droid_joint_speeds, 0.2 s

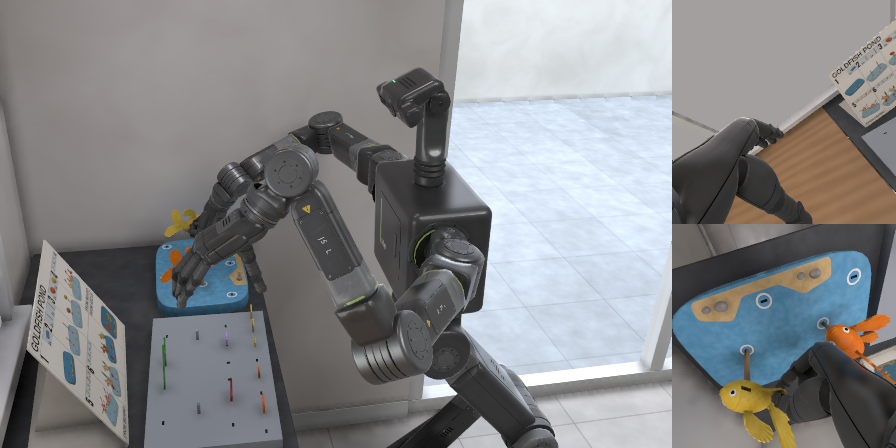R joints 92 78 -103 108 -124 60 100, 482 -491 136, 64 -65 -41, -2 52 -85, 0, tips 16 40 124, 17 53 125, 7 45 63, -11 43 56, -22 42 51. L joints 99 55 -38 90 72 -115 23, 455 379 482, 0 0 -100, -100 0 0, 96, tips 15 12 123, 21 -106 124, 4 -106 125, -13 -107 122, -28 -104 102. Torso joints 302. Base. Camera 500 1346 1089, -20 -87 -46, -98 20 3

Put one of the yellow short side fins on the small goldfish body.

[-0.02, 0.01, 0.00, -0.05, 0.01, -0.04, -0.05, 1.00, 0.000, 0.000, 0.000, 0.000, 0.000, 0.000, 0.000, 0.000, 0.000, 0.000, 0.000, 0.000, 0.000, 0.000, 0.000, 0.00, 0.00, 0.00, 0.00, 0.00, 0.00, 0.00, 0.00, 0.000, 0.000, 0.000, 0.000, 0.000, 0.000, 0.000, 0.000, 0.000, 0.000, 0.000, 0.000, 0.000, 0.000, 0.000, 0.000, 0.000, 0.000, 0.00]
